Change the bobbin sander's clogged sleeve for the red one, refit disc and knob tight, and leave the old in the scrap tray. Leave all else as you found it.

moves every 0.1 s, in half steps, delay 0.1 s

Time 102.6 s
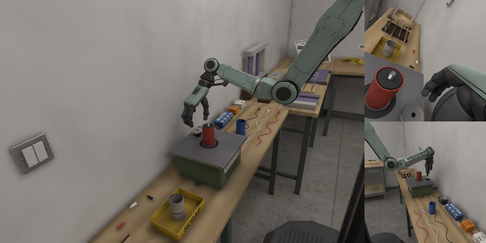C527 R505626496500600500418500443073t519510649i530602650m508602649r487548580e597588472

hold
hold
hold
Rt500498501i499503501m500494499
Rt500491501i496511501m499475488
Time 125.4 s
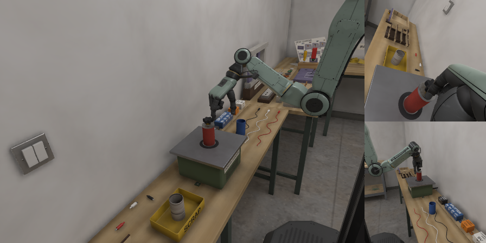C527 R533615483499600500411499454059t519499649i520601651m508552589r486548579e621597457

R489504483500490500500i500514499
R484502488500490500500i499515498
R478502496499490499500i498515497
R474502502499492499500i497513497
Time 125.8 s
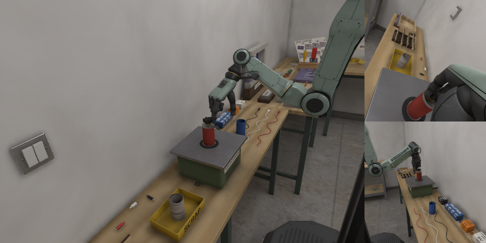C527 R532616479499600500415500447063t519499649i523609651m508552589r486548579e620597457

R471502510500492500500i497511497
R470500517501494501500
R473500524500494500500i496501499
R479500527500494500500i495495501
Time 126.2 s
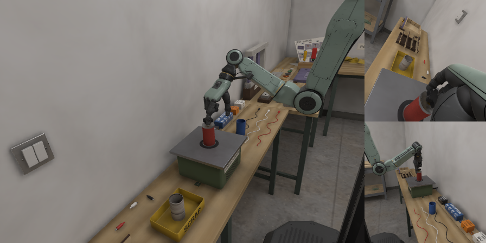C527 R527616479500600500420500441070t519499649i524624648m508552589r486548579e614595461

R485500528500494500500i494491502
R490500528500494500500i494487503
R497502530500492500500i497484504
R505504526500492500500i499483504
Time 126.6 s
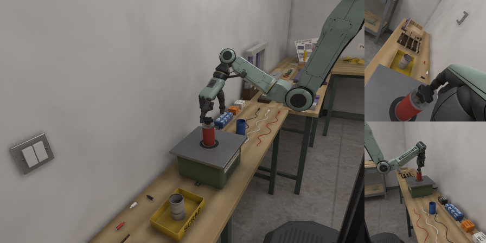C527 R522616485500600500423500436071t519499649i517625647m508552589r486548579e608593465

R512504522499492499500i502484503
R519504515499490499500i503485503
R522504507499490499500i503487502
R527504500501488499500i503490502
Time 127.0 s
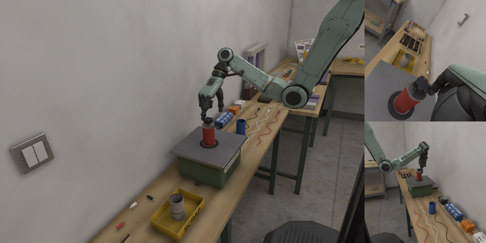C527 R523616490499600500426499432065t519499649i516613650m508552589r486548579e606592468

R527504491501488499500i503496500
R525504488500488497500i503502500
R521504484500488497500i504506500
R516504482499488499500i503509500
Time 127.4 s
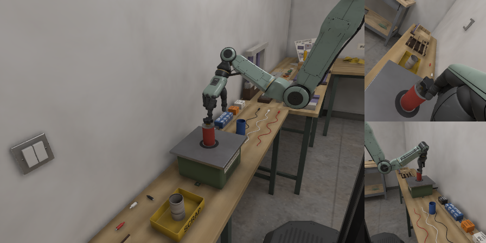C527 R528616490499600500431499428059t519499649i518601651m508552589r486548579e608593468

R511504479499488499500i502511499
R505504479501488499500i501512498
R495502480501490499500i500513498
R489502483499490499500i500514498
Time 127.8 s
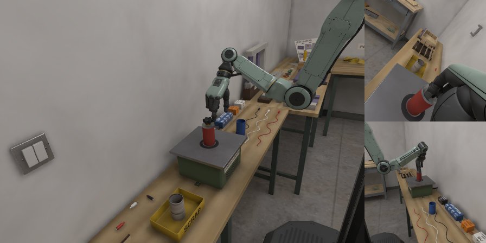C527 R530616487499600500437500422060t519499649i521604651m508552589r486548579e609593467

R481502488499490499500i498514498
R475502493500492500500i498513498
R473500497500494500500
R470500503500494500500i496508498
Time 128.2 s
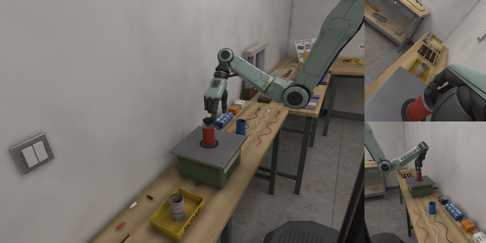C527 R528616483500600500444500417065t519499649i525614651m508552589r486548579e606592467

R474502507500496500500i495502498
R480500510500498500500i494497499
R487500509i494493501
R490500504i494489502
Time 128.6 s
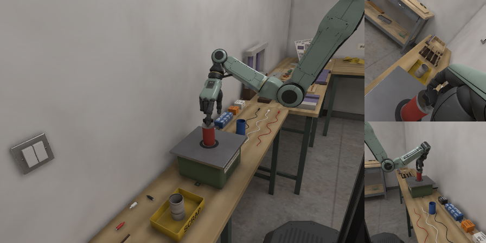C527 R523616484501600500448500415071t519499649i523626647m508552589r486548579e601591469

R486500488499502501500i494486503
R479500471i495484503
R475498461i498487502
R475498461500500500500i501496501
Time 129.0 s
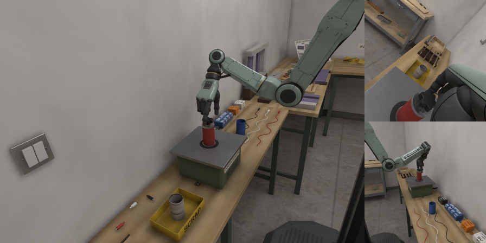C527 R519616481500600500448500415065t519499649i516614649m508552589r486548579e600590469

R485498475i502502500
Ri503504500
hold
hold
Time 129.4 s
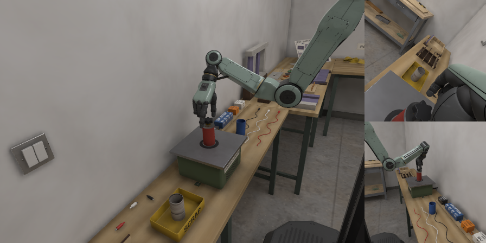C527 R516616475500600500448500415064t519499649i518612650m508552589r486548579e598590467

R500500500t500501500i500499500
Rt500505500i500496500
Rt500508500i500492500
Rt500510500i500490500
